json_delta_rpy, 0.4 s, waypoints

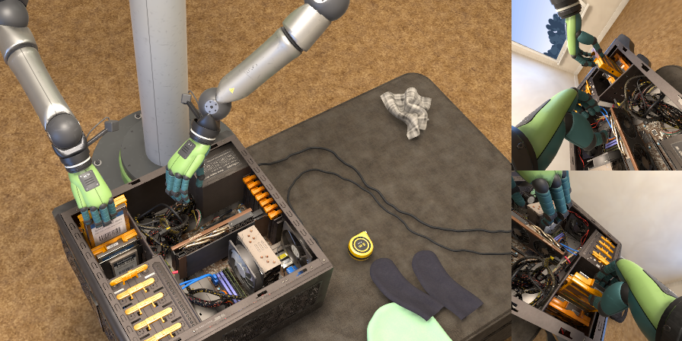R 605 -103 713, 0 1 -100, 85 52 1, 16, tips 15 33 123, 21 64 125, 4 64 124, -12 64 122, -27 60 108. L 556 92 737, 24 18 -95, -57 82 1, 40, tips 15 -19 124, 21 -74 125, 4 -74 125, -12 -75 122, -27 -77 109. Camera 1533 134 2211, -57 6 -82, 3 100 5

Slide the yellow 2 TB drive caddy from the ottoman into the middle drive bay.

{"right": {"position": {"x": 0.3, "y": 0.3, "z": -40.2}, "rotation": {"roll": 0.1, "pitch": 0.1, "yaw": 0.0}, "grip": 0.01, "thumb": {"thumb_x": 3.9, "thumb_y": 42.3, "thumb_z": -24.0}, "index": {"index_x": -2.1, "index_y": -32.7, "index_z": -17.8}, "middle": {"middle_x": 1.1, "middle_y": -15.7, "middle_z": -7.7}, "ring": {"ring_x": 0.7, "ring_y": -7.0, "ring_z": -2.1}, "little": {"little_x": -0.6, "little_y": 0.5, "little_z": 0.2}}, "left": {"position": {"x": -0.2, "y": 0.3, "z": 0.1}, "grip": 0.42, "thumb": {"thumb_x": 0.1, "thumb_y": 0.3, "thumb_z": 0.0}, "index": {"index_x": 0.0, "index_y": -0.2, "index_z": 0.0}, "middle": {"middle_x": 0.0, "middle_y": -0.2, "middle_z": 0.1}, "ring": {"ring_x": 0.0, "ring_y": 0.2, "ring_z": 0.0}, "little": {"little_x": -0.1, "little_y": -0.3, "little_z": 0.2}}}
